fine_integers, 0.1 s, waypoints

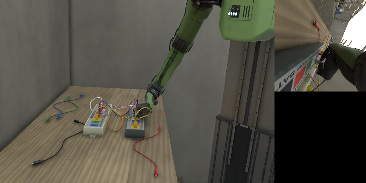R 113 -475 66, 84 -37 -40, 37 93 -9, 1, tips 17 36 105, 19 57 107, 7 45 63, -10 44 56. Base. Camera 1026 418 543, -69 -67 -27, -70 71 4
11350,-47471,6640,3145,19714,-3374,56,1663,3566,10521,1853,5696,10717,672,4548,6250,-983,4353,5597,0,0,0

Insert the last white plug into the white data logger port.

11329,-47635,6437,3163,19736,-3431,88,2041,5312,9487,2248,3997,9658,673,4510,6261,-981,4350,5605,4,0,1
